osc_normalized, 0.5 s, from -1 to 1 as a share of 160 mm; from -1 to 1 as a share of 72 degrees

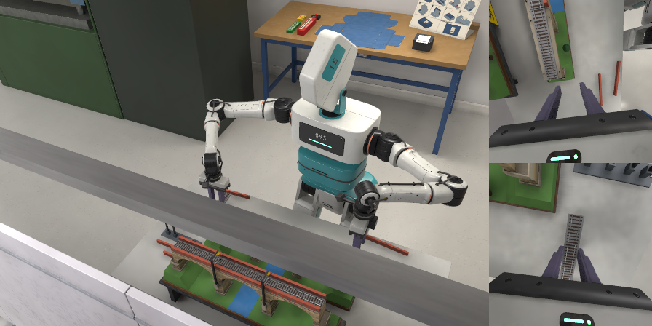R 429 -347 52, 0 0 -100, 19 -98 0, 35. L 420 320 223, 0 0 -100, -99 -17 0, 48. Base. Camera 1363 680 1444, -57 -51 -64, -62 78 -8

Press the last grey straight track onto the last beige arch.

[0.038, 0.067, 0.712, 0.001, 0.003, 0.058, 0.60, 0.000, 0.000, 0.000, 0.000, 0.000, 0.000, 0.25, 0.000, 0.000, 0.000]
